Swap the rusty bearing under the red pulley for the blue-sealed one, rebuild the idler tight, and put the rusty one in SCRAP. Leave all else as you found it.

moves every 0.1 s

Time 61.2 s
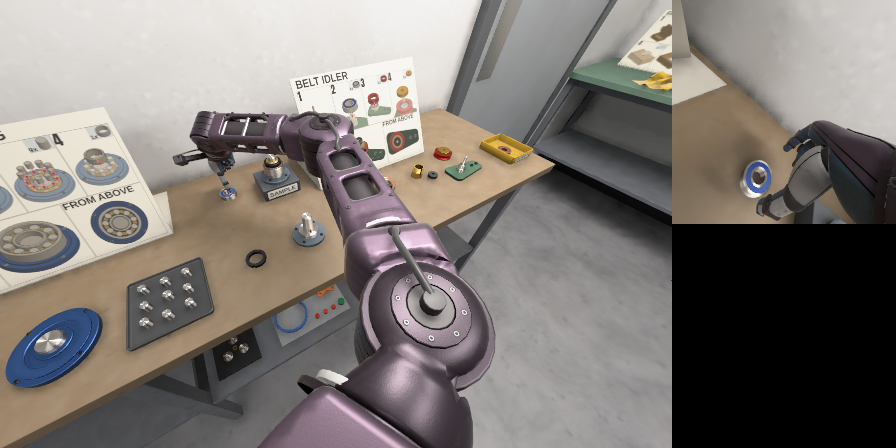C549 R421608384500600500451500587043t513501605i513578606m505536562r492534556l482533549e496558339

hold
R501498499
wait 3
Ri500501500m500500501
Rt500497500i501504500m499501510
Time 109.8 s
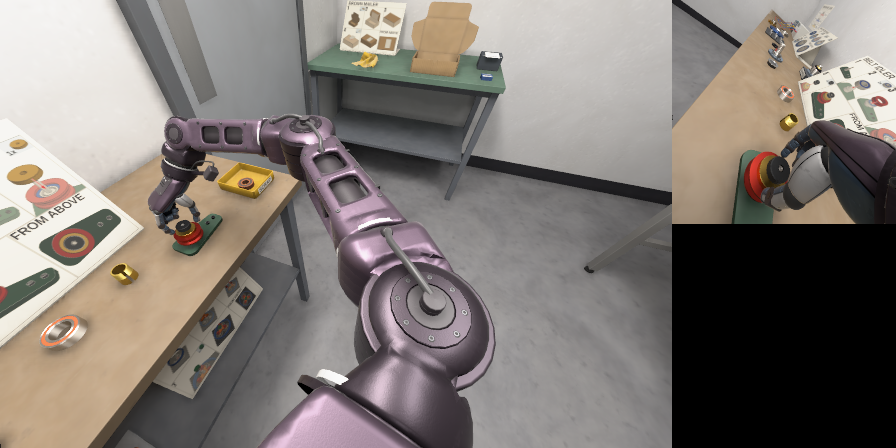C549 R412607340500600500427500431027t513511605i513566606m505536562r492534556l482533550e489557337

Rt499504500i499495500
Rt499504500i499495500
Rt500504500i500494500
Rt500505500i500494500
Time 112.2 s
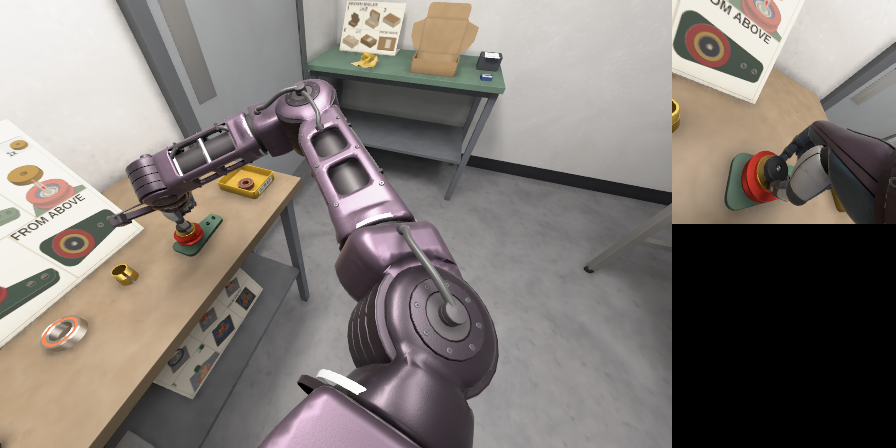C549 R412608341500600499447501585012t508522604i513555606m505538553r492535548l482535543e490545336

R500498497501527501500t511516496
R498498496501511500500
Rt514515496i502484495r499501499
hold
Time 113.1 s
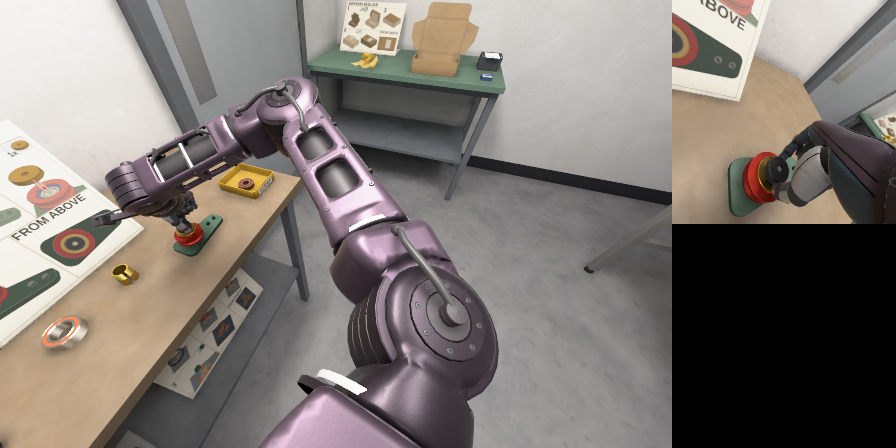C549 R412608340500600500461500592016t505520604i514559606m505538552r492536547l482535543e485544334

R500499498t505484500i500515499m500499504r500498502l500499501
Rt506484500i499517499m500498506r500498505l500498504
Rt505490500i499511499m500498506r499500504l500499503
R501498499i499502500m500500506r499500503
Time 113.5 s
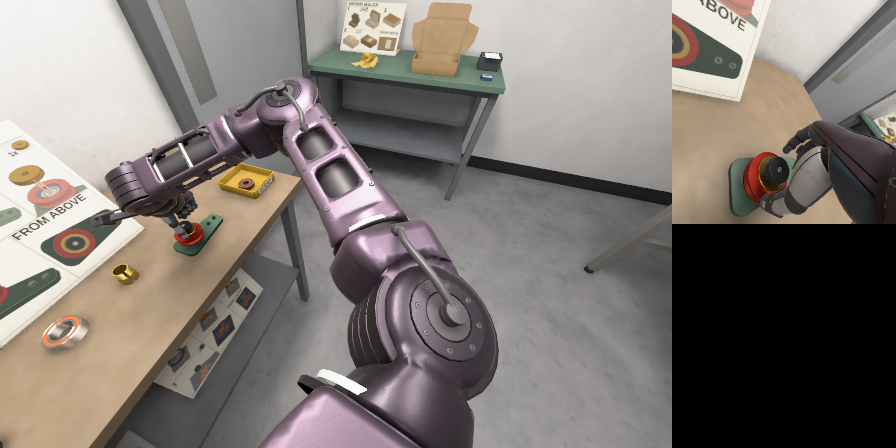C549 R412608340500600500461500592036t511506604i513574605m505536558r492534551l482533546e485544334

R501486499501498502500t502501500i500498500m500500504l500500501e504487499
R502473498503496505500r500500502l500500501e512478500
R505468498506494510500r500500502e522481504
R509473498507491513500m500500501l500500501e531491509
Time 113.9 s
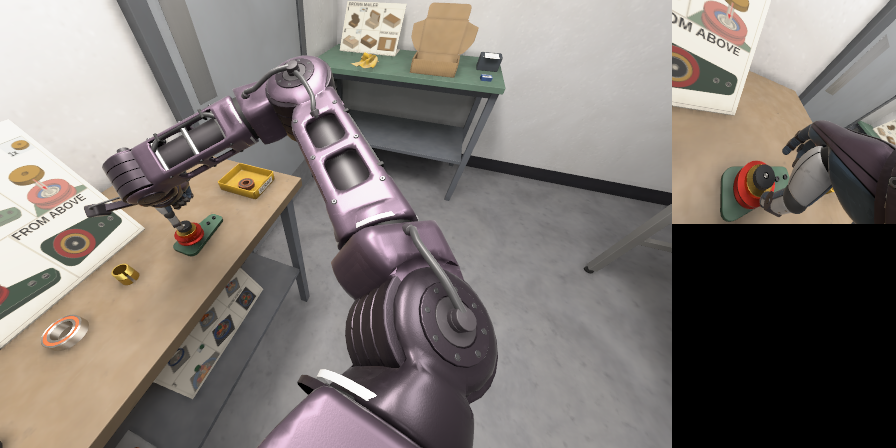C549 R413598341491599505456491589035t513507604i513572605m505536562r492534553l481533547e489538335

R513478499508490515500r500500502l500500501e538501512
R516480499509489516500e542509513
R519483499509489517500l501500501
R521486500509489517500r500500501l501500501
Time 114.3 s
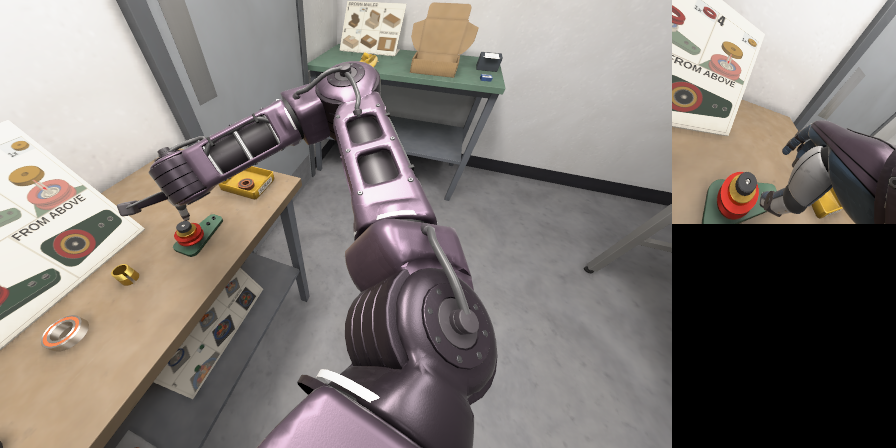C549 R418591341468594514447470580034t513507604i513572605m505536562r492534555l482533548e504540339

R523489500509489516500
R523490500509489516500l500500501
R524490499509489516500
R524490500508490516500
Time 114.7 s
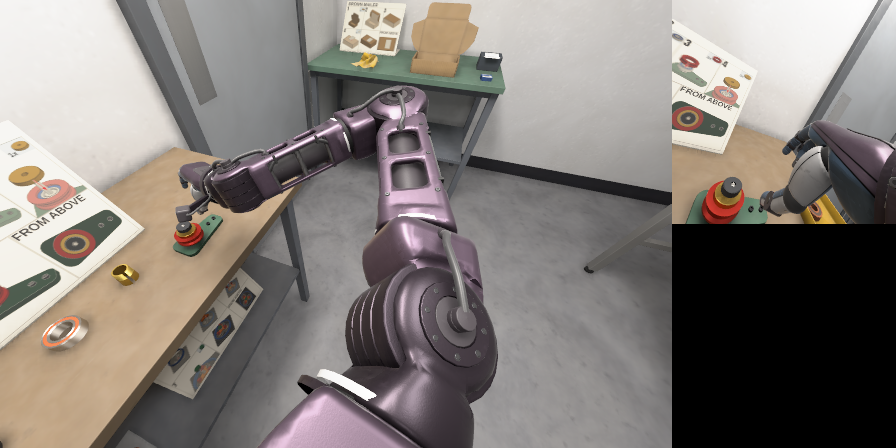C549 R427587341446582518445449567034t513507604i513572605m505536562r492534555l482533549e523548340

R523491500508490516500
R523491501509489516500
R522491500509489516500
R522491501508490516500
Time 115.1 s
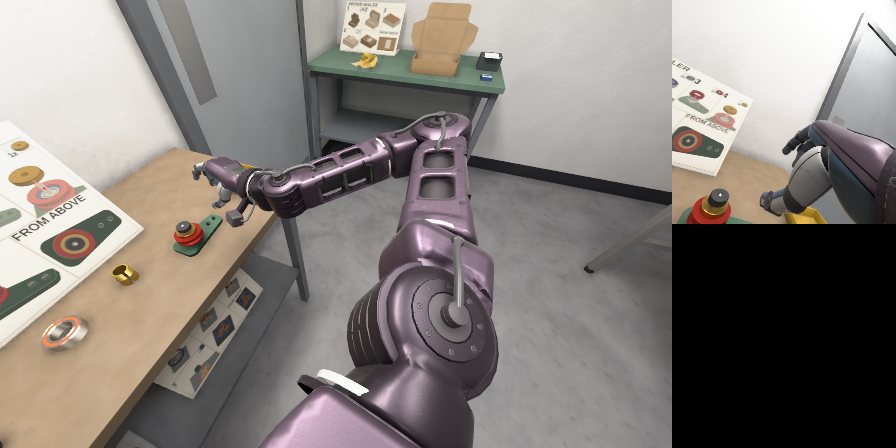C549 R435583342428566518450431552034t513507604i513572605m505536562r492534555l482533549e541556337

R517493500507492513500
R512496500505494508500
R505498499503496504500
hold
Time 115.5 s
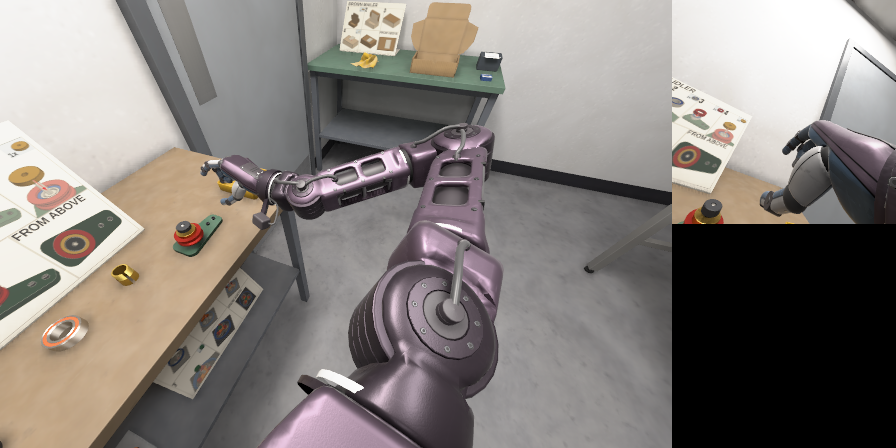C549 R439581342420558516454423544034t513507604i513572605m505536562r492534555l482533549e550559333

hold
R500499500
hold
hold
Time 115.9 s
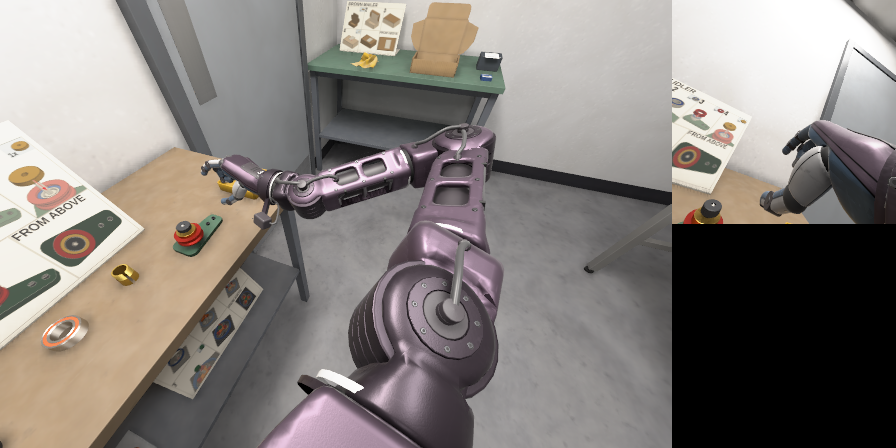C549 R439581342420557516454423544034t513507604i513572605m505536562r492534555l482533549e550559333

hold
hold
hold
hold
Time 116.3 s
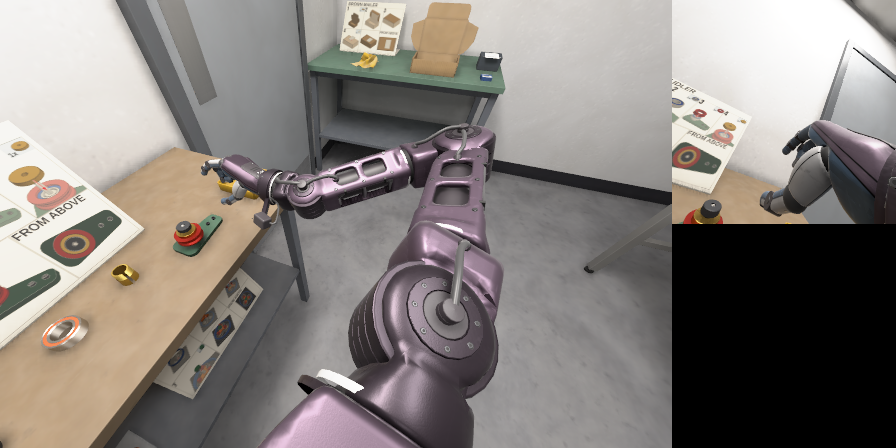C549 R439581342420557516454423544034t513507604i513572605m505536562r492534555l482533549e550559333

hold
hold
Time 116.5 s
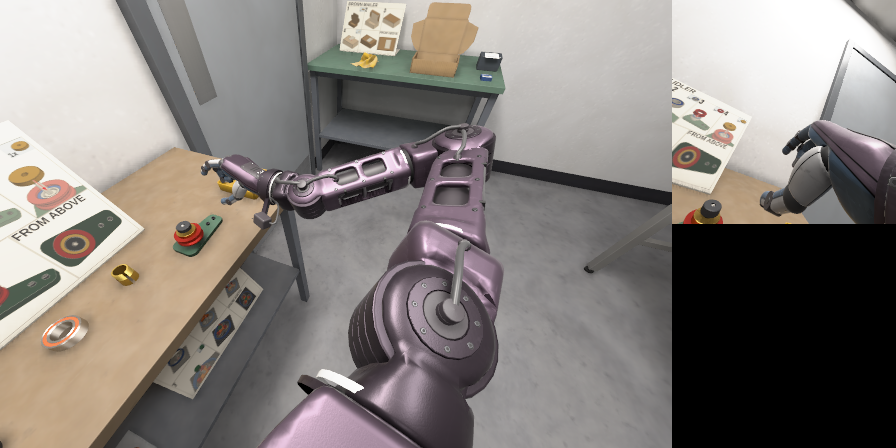C549 R439581342420557516454423544034t513507604i513572605m505536562r492534555l482533549e550559333

R499500499
done
